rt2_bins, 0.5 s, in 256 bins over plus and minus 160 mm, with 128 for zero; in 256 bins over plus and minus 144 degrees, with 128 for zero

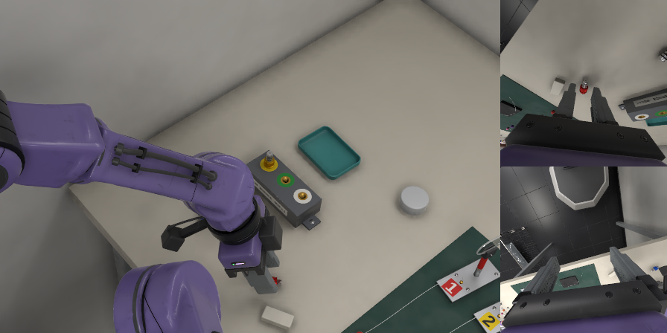R 357 -34 198, 0 0 -100, 0 100 0, 94. L 583 122 32, 27 -21 -94, 62 79 0, 31. Camera 220 -324 1021, 36 49 -79, 84 -55 4

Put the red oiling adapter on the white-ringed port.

0 128 128 128 128 128 128 0 128 128 118 128 128 128 172
